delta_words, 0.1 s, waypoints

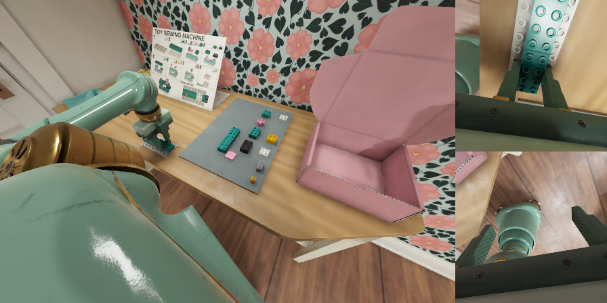R 412 195 -19, 0 100 0, 66 0 -75, 110. L -232 398 385, 0 100 1, 47 -1 88, 31. Base. Head 49 49. Camera 424, 0 75 66, 100 0 0

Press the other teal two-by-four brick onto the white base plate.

R away 1 L near 1 tipaway 0 open 10 B500500500
